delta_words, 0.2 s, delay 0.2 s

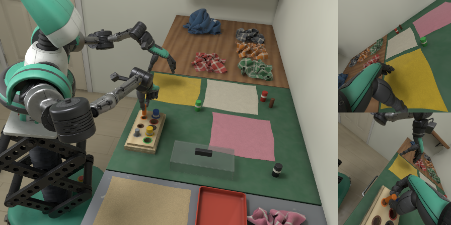R -67 713 979, -1 100 1, 17 0 98, 10, tips 15 33 124, 24 57 126, 6 58 125, -10 42 56, -22 42 51. L -6 704 1248, 0 100 0, -99 0 -16, 96, tips 15 12 123, 21 -106 124, 4 -106 125, -13 -107 122, -28 -104 102. Base. Camera 1643, 3 60 80, 100 -5 0

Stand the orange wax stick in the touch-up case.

R down 8 near 5 tipaway 0 close 10t501513496i498492497m500494497r500499501l500500500 L away 1
